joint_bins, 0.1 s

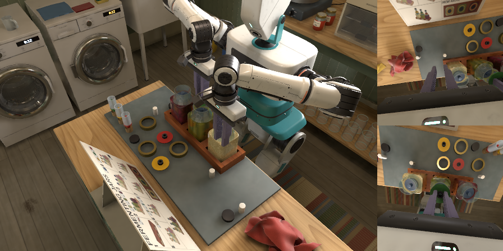R joints 134 12 -100 87 -47 93 -108, 377 -4 1120, 0 0 -100, 0 -100 0, 21. L joints 132 35 -107 84 -57 102 -133, 459 201 1128, 0 0 -100, 0 -100 0, 24. Torso joints 314. Base. Camera 887 641 1824, -40 -57 -72, -80 60 -3

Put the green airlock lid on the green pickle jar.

125 129 127 134 125 123 130 0 128 128 128 128 128 128 128 48 128 128 128 128
